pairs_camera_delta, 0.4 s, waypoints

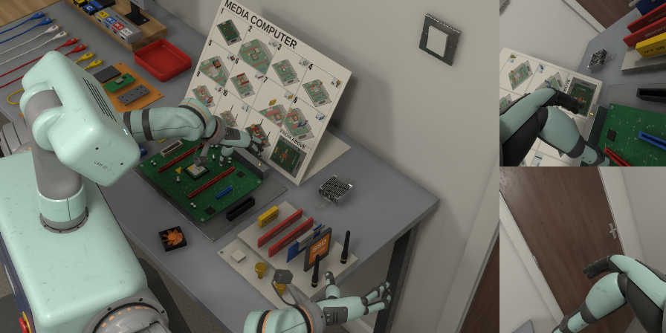R 183 197 1270, 34 -39 86, 94 16 -30, 81, tips 13 -10 103, 18 89 104, 3 90 105. L -22 -18 1728, 4 54 84, -97 24 -11, 76, tips 13 3 105, 18 -84 106, 3 -86 105. Base. Camera 1306, 1 -69 -72

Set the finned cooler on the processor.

R: position x=+0 y=+0 z=+0 rotation rx=+0.1 ry=+0.0 rz=+0.0 | L: position x=+63 y=+6 z=-12 rotation rx=+6.4 ry=+11.3 rz=+11.5 grip=-3 thumb thumb_x=+0 thumb_y=-2 thumb_z=+0 index index_x=+0 index_y=+2 index_z=+0 middle middle_x=+0 middle_y=+1 middle_z=+0 | base forward=+0 left=+0 turn_left=+0.0
